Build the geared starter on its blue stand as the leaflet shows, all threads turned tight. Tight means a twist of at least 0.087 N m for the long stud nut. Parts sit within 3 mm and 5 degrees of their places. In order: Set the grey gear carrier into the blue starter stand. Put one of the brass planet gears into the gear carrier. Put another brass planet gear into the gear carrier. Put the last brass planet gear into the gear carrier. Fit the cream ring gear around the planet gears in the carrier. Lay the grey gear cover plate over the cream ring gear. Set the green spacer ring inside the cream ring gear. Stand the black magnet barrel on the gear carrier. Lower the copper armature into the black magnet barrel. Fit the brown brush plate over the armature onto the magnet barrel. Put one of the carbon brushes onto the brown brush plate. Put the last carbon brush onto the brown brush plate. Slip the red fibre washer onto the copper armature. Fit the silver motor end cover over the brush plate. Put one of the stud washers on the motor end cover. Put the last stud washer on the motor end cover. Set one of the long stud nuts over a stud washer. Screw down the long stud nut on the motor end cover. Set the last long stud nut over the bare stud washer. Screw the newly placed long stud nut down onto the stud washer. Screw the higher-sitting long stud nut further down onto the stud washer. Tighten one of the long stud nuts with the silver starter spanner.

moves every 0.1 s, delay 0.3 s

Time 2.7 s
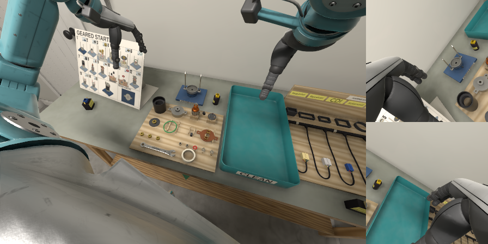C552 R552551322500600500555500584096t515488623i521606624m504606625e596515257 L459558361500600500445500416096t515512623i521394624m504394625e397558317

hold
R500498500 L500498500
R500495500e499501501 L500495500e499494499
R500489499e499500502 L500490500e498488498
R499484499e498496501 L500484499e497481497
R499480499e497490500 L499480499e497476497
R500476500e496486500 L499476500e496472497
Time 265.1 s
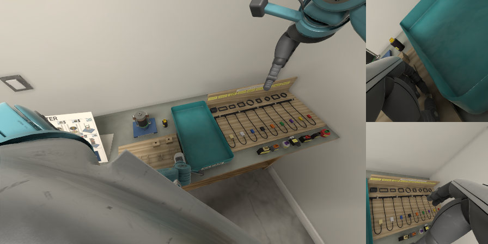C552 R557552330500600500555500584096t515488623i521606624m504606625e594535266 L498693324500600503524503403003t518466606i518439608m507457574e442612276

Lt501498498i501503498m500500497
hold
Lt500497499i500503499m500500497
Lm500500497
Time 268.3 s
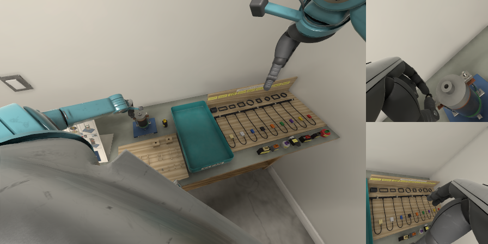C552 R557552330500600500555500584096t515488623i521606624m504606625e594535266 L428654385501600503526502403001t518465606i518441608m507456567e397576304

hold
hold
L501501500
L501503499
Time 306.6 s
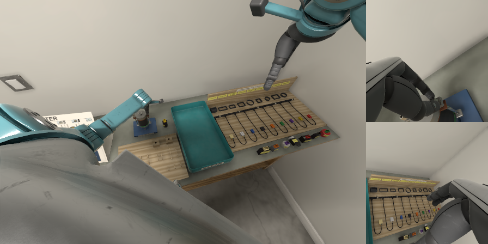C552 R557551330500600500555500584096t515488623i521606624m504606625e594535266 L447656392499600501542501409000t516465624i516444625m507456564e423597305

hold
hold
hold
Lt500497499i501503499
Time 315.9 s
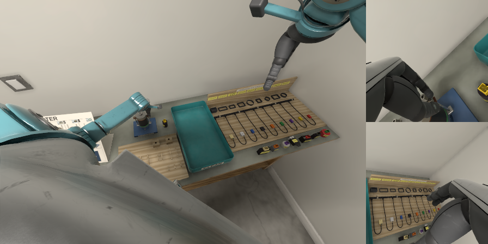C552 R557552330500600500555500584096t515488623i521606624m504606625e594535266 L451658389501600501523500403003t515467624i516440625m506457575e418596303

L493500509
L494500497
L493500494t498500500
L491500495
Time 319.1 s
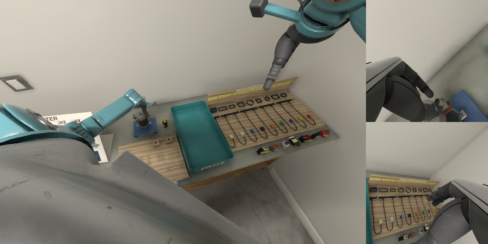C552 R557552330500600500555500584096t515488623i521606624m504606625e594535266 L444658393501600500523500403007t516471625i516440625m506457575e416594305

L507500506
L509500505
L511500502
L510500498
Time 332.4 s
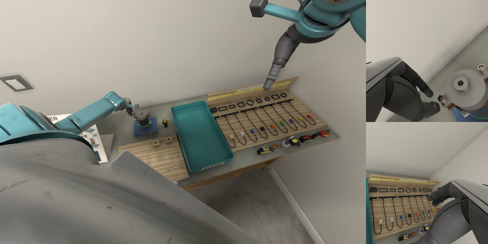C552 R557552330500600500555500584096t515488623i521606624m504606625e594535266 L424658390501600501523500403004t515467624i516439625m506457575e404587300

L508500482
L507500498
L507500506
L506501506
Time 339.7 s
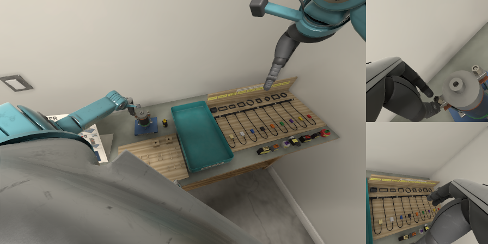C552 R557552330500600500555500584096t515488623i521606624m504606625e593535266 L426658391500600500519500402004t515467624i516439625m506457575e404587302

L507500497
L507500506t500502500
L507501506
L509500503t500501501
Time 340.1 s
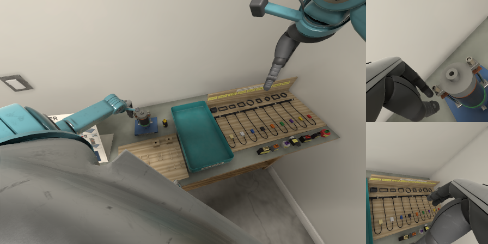C552 R557551330500600500555500584096t515488623i521606624m504606625e594535266 L427657385500600500518500402002t515465624i516439625m506457575e402586298

L512499501
L515499499i500498501
L517500501i500499501
L513501513
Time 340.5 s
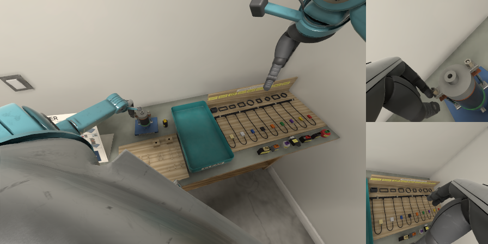C552 R557551330500600500555500584096t515488623i521606624m504606625e594535266 L428658386499600500519500402003t515467624i516441625m506457575e404587299

L509501525i500501500
L507501520
L504501507
L494500497t500497499
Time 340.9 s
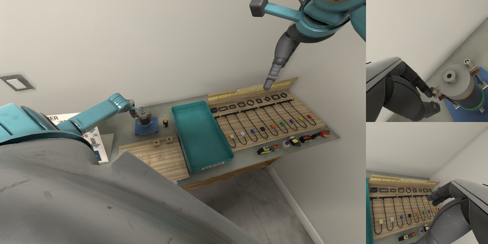C552 R557551330500600500555500584096t515488623i521606624m504606625e594535267 L429657387498600500520500402003t515467625i516441625m506457575e406588300

L490499495
L490500497t499496499
L492500501
L493501504t500498499
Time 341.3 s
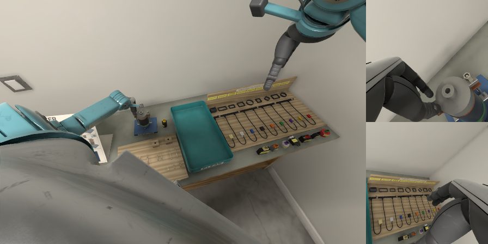C552 R557552330500600500555500584096t515488623i521606624m504606625e593535266 L429657391500600500519500402006t516469625i515439626m506457575e406588302

L493500504t501500500
L495500503t500501500
hold
L500500500
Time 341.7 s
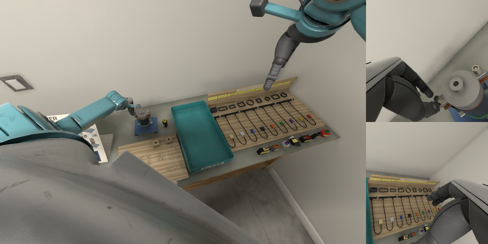C552 R557552330500600500555500584096t515488623i521606624m504606625e593535266 L426658391500600500519500402003t515466624i515439626m506457575e404587302

hold
hold
hold
L503500486
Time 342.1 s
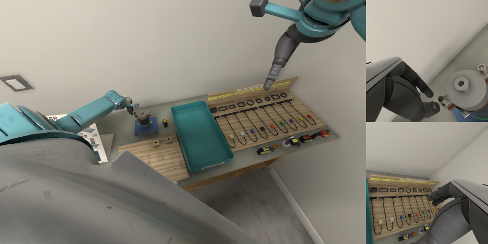C552 R557552330500600500555500584096t515488623i521606624m504606625e594535266 L425657392501600500519500402004t515467624i515439626m506457575e405586302

L505500474
L506500481
L506500497
L507501506
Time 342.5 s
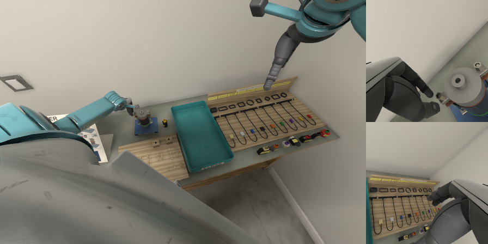C552 R557552330500600500555500584096t515488623i521606624m504606625e594535266 L426657388500600500519500402004t515467624i515439626m506457575e404586301

L507501506
L509500503
L512499501i500499500
L514499499i500499500
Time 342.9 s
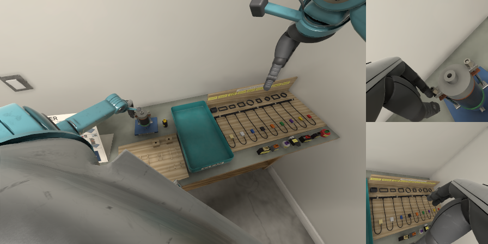C552 R557552330500600500555500584096t515488623i521606624m504606625e594535266 L428658386500600500519500402003t515467624i516440626m506457575e403587298

L516500501
L513500513
L509501524
L506500520i500499500
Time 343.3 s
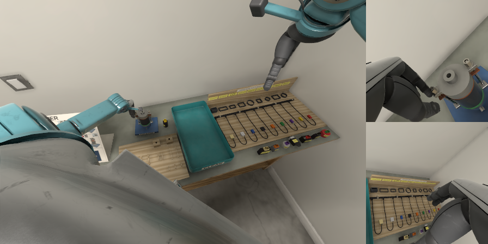C552 R557551330500600500555500584096t515488623i521606624m504606625e594535266 L429657386499600500520500402005t515467624i515438626m506457575e405588299

L505500508i499495501
L495500497i500499500e493495498
L492499495t501496499
L491500497
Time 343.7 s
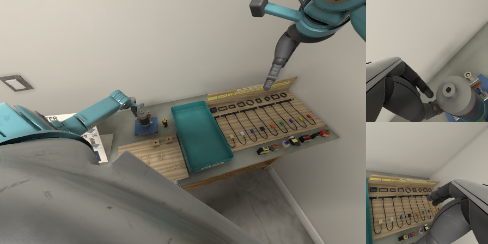C552 R557552330500600500555500584096t515488623i521606624m504606625e593535266 L430658391500600500519500402006t514470625i516440625m506457575e407589303

L492500501t501497499
L492501504t500499500
L493500502
L498500488
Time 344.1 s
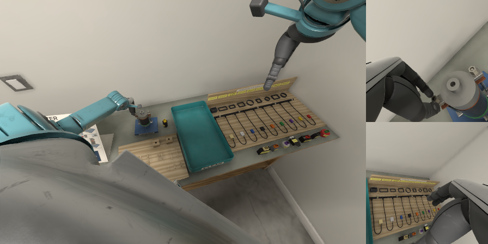C552 R557551330500600500555500584096t515488623i521606624m504606625e594535266 L428657390501600500519500402003t515467624i516440625m506457575e405587302

L503500476t500501500
L506500483
L507500498
L507500506
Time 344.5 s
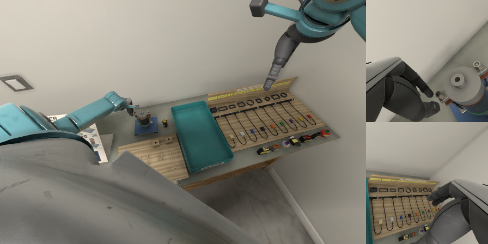C552 R557552330500600500555500584096t515488623i521606624m504606625e594535266 L426658388500600500518500402003t515466624i516440625m506457575e403586301

L507501505
L508500502
L511499500
L514499499
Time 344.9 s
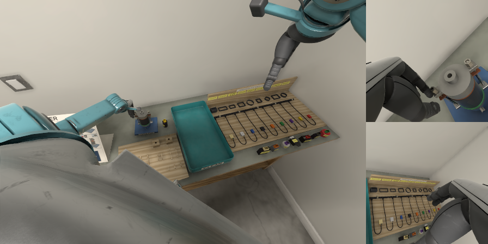C552 R557552330500600500555500584096t515488623i521606624m504606625e594535266 L428658386500600500519500402004t515467624i516440625m506457575e403587298

L516500501
L513500513
L509501524
L506500520i500499501
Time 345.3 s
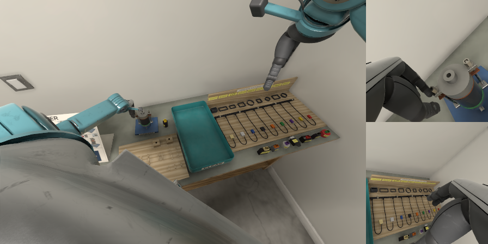C552 R557551330500600500555500584096t515488623i521606624m504606625e594535266 L429657386499600500520500402005t515467624i515438626m506457575e404588299

L505500507
L495500497t500498500
L492500495t500497500
L491500497t500497500
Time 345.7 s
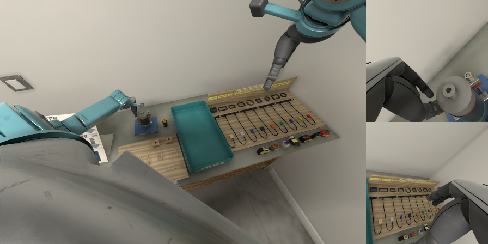C552 R557552330500600500555500584096t515488623i521606624m504606625e593535266 L430658391500600500519500402006t515470625i516440625m506457575e407588303

L492500501
L492500503t500499500
L492500503
L495497498t500501500
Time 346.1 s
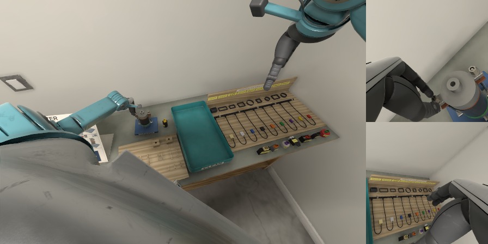C552 R557551330500600500555500584096t515488623i521606624m504606625e594535266 L428657390501600500519500402004t515467624i516439626m506457575e405587302

L499493493
L505489492
L509488494
L508492497
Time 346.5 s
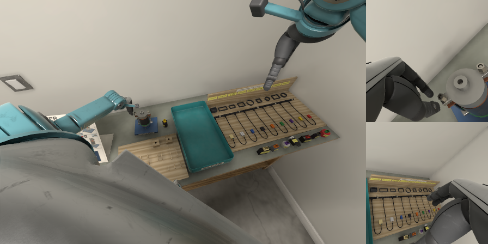C552 R557552330500600500555500584096t515488623i521606624m504606625e594535266 L425657390501600500519500402003t515467624i516439626m506457575e404586302

hold
hold
hold
L497503502500503500500
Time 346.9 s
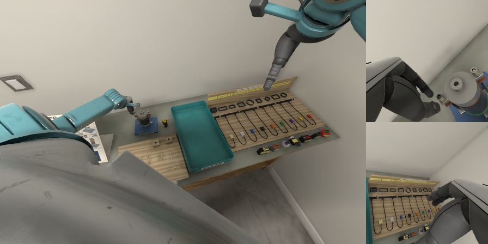C552 R557552330500600500555500584096t515488623i521606624m504606625e593535266 L428653388500600500519500402004t515467624i516439626m506457575e402585300

L495506504500505500500
L496509502
L500511497
L502509492
L502505490
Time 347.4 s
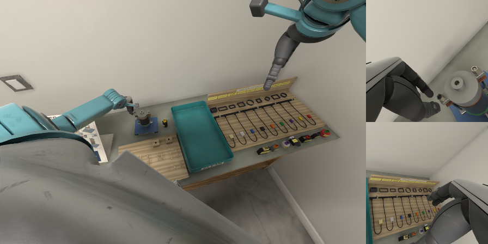C552 R557552330500600500555500584096t515488623i521606624m504606625e594535266 L426654389500600500515500401004t515467624i516439626m506457575e401584301

L504501496
L506501503
L507501506
L509500505
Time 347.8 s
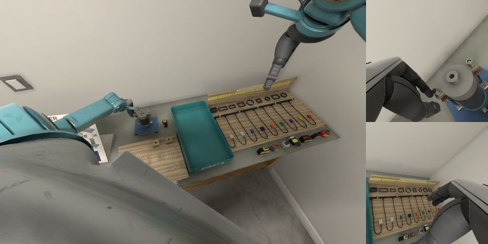C552 R557552330500600500555500584096t515488623i521606624m504606625e594535266 L427657387500600500514500401004t515467624i516439626m506457575e402586299

L512499503i500499500
L515499501i500498500e502500503
L517499500e502501501
L519499501
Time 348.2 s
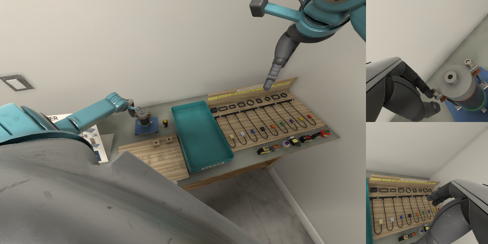C552 R557551330500600500555500584096t515488623i521606624m504606625e594535266 L428658388499600500515500401003t515467624i516441626m506457575e404587300

L516501513
L511502524
L508502520
L504502507
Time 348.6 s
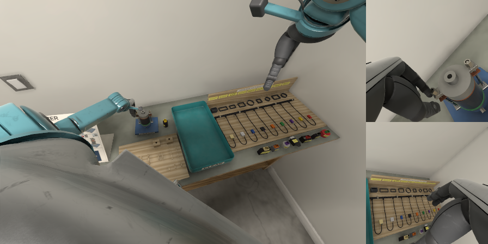C552 R557551330500600500555500584096t515488623i521606624m504606625e594535266 L430657388498600500516500401004t515467624i515439626m506457575e405587301

L494500497t500497499
L491499495
L490500498t499496499
L491500502
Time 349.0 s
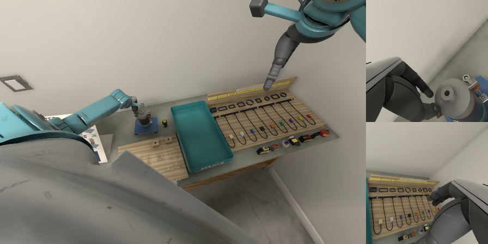C552 R557552330500600500555500584096t515488623i521606624m504606625e593535266 L431658393500600500515500401007t515470625i516440625m506457575e406587304

L491500504t498496499
L492500503t498495499
L496500490
L502500477
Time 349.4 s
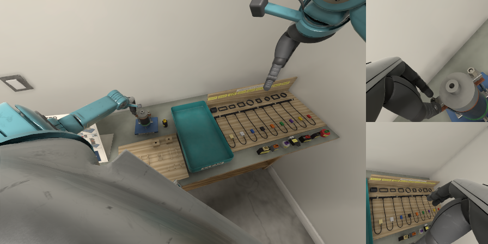C552 R557552330500600500555500584096t515488623i521606624m504606625e594535266 L428658392501600500514500401006t517469625i516439625m506457575e405586304

L505500482t500501500
L507500497
L507500505
L508500506
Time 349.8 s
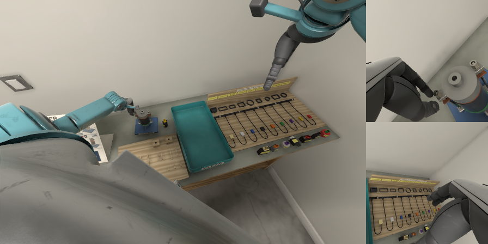C552 R557552330500600500555500584096t515488623i521606624m504606625e594535266 L427658388501600500514500401002t515465624i516439625m506457575e402585300

L511500503i500501500
L514500501i500499500
L516500499
L518500500
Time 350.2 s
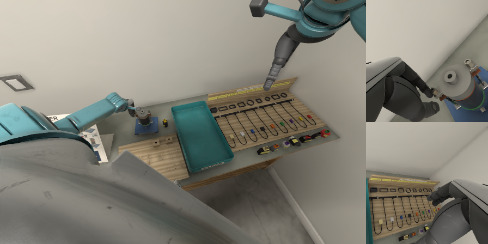C552 R557552330500600500555500584096t515488623i521606624m504606625e594535266 L428658388500600500515500401002t515466624i516440625m506457575e403586300

L515501512i500501500
L511502524
L508501520
L506500507
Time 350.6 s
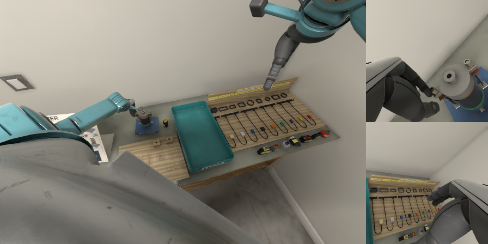C552 R557551330500600500555500584096t515488623i521606624m504606625e594535266 L430657388498600500516501401004t515466624i515438625m506457575e405587301

L495500497t501498500
L491500496t501497500
L491500498
L492500501t500497499
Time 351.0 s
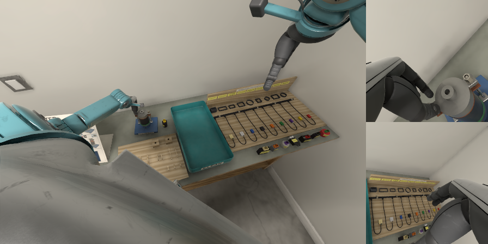C552 R557552330500600500555500584096t515488623i521606624m504606625e593535266 L431658393500600500515500401006t514469625i516440625m506457575e406587304

L493500504
L493500502
L497500489
L502501476t500499500
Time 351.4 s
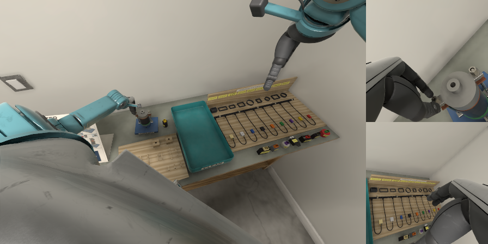C552 R557552330500600500555500584096t515488623i521606624m504606625e594535266 L428657392500600500514500401004t515467625i516440625m506457575e405586303

L505500483t500501500
L506500497
L507500505
L508501505
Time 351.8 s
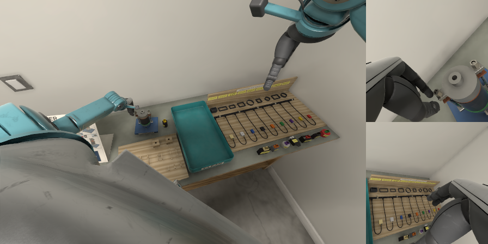C552 R557552330500600500555500584096t515488623i521606624m504606625e594535266 L427658388501600500514500401002t515466624i516440625m506457575e402586300

L510500503
L513500501
L516500499i500498500e502501501
L517500500i500498500
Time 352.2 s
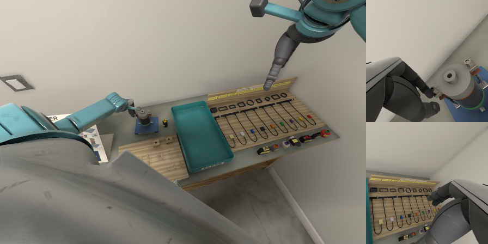C552 R557552330500600500555500584096t515488623i521606624m504606625e594535266 L428658388500600500515500401003t515467624i516441625m506457575e403587300

L515500513
L511501525
L508501520i500498501
L504501506
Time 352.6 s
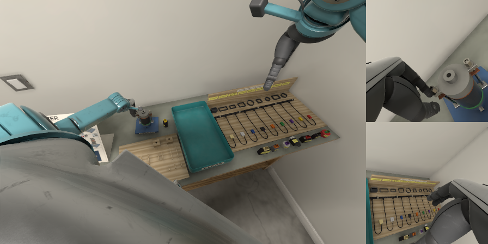C552 R557551330500600500555500584096t515488623i521606624m504606625e594535266 L430657388498600500516500401004t515467624i515438625m506457575e404587301

L494500496
L491499495t500498500i500501500
L491500498
L492501502
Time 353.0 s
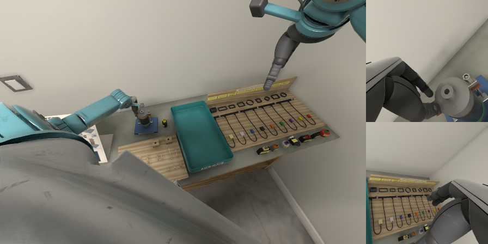C552 R557552330500600500555500584096t515488623i521606624m504606625e593535265 L431658393500600500515500401005t515468624i516439626m506457575e406587304

L493501504
L493500504
L495499503
hold
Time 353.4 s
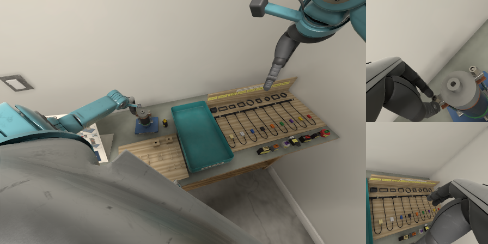C552 R557552330500600500555500584096t515488623i521606624m504606625e594535266 L428658392500600500514500401003t515467624i516439626m506457575e405586304

hold
L500500500
hold
L501500492
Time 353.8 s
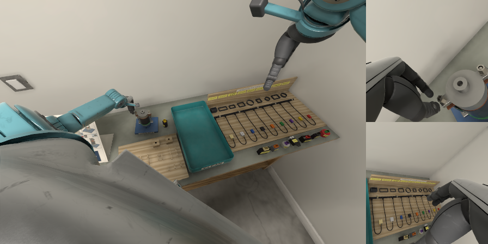C552 R557552330500600500555500584096t515488623i521606624m504606625e594535266 L426657393501600500514500401003t515467624i516440626m506457575e405585304

L503500478
L505500477
L506500490
L507501502
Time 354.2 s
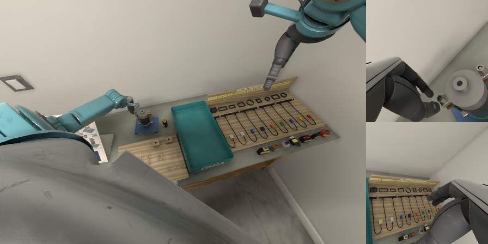C552 R557552330500600500555500584096t515488623i521606624m504606625e594535266 L426657392501600500514500401003t515467624i516440626m506457575e404585303

L507501506
L508500504
L511500501
L514499499i500499500
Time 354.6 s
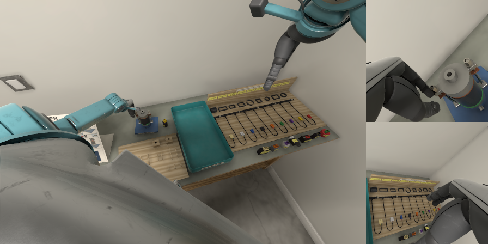C552 R557552330500600500555500584096t515488623i521606624m504606625e594535266 L428658387500600500514500401003t515467624i516440626m506457575e402586300

L516499498
L516500506
L512501520
L509501523i500501500
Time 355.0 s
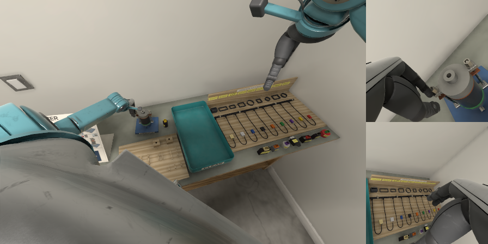C552 R557551330500600500555500584096t515488623i521606624m504606625e594535266 L429658388499600500515500401004t515467624i515438626m506457575e404587301

L507501514
L498501501i500498500
L492500495t500499500i500499500
L490500496
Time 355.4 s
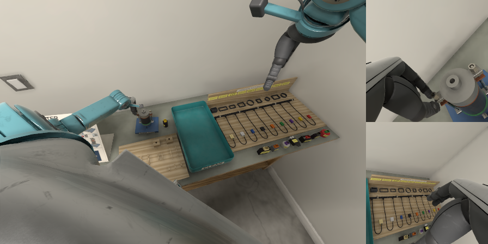C552 R557551330500600500555500584096t515488623i521606624m504606625e594535267 L432657393500600500515500401003t515467624i516441625m506457575e408587305

L491500500
L493500503
L493500504
L495500496
